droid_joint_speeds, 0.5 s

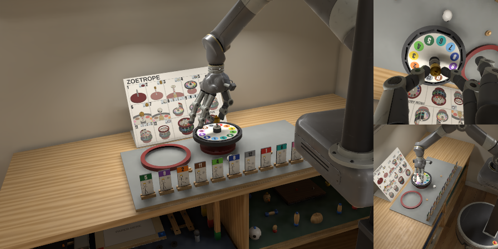R joints -11 51 16 83 -28 56 -97, 648 242 906, -2 4 -100, -37 93 4, 22, tips 0 -24 175, 30 95 177, 0 21 177, -30 95 176. Torso joints 812. Base. Camera -548 529 1414, 91 -13 -40, -17 -98 -7

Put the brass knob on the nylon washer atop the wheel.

[0.02, 0.00, 0.01, 0.02, 0.01, -0.04, -0.01, 0.95, 0.000, 0.000, 0.000, 0.000, 0.000, 0.000, 0.000, 0.000, 0.000, 0.000, 0.000, 0.000, 0.000, 0.000, 0.000, 0.000]
